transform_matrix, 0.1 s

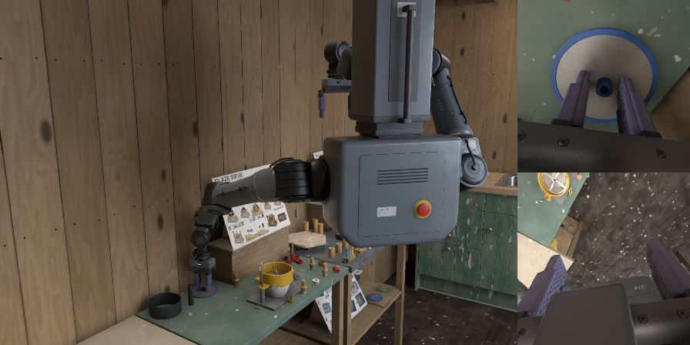R 392 5 693, 0 0 -100, 0 -100 0, 94. L 557 491 17, 0 0 -100, 51 86 0, 34. Base. Camera -1065 506 774, 97 -15 -18, -16 -99 -2
right matrix: 1.000 0.000 0.000 0.392 0.000 -1.000 0.000 0.005 0.000 0.000 -1.000 0.693; gripper: 0.094
left matrix: -0.857 0.515 0.002 0.557 0.515 0.857 0.002 0.491 -0.001 0.003 -1.000 0.017; gripper: 0.034
base: 0.000 0.000 0.000

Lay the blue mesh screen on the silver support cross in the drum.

left gripper: 0.000
